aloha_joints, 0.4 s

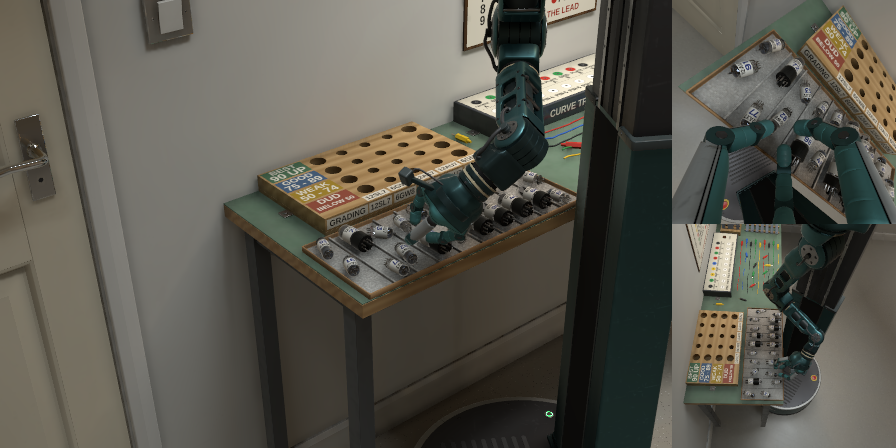R joints -78 -31 108 -51 -71 -150, 242 24 73, 39 -54 -74, -70 -70 13, 28, tips 0 -22 152, 19 11 152, -19 11 152. Torso joints 824. Base. Camera 450 1356 859, -4 -87 -49, -100 8 -4
[-1.359, -0.539, 1.884, -0.885, -1.231, -2.614, 0.19, 0.000, -0.022, 0.152, 0.019, 0.011, 0.152, -0.019, 0.011, 0.152, 0.824, 0.000, 0.000, 0.000]

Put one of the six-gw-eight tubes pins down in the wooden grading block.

[-1.342, -0.537, 1.854, -0.890, -1.195, -2.600, 0.19, 0.000, -0.022, 0.152, 0.019, 0.011, 0.152, -0.020, 0.011, 0.152, 0.824, 0.000, 0.000, 0.000]
